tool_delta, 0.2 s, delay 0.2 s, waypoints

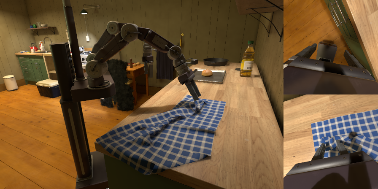R 281 342 844, 44 86 -24, -49 0 -87, 46. L 37 314 1269, 0 100 0, 28 0 -96, 110. Camera 1297, -2 35 94, 100 5 0

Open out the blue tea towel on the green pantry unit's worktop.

R488499509506503489500 L500500500500500500500
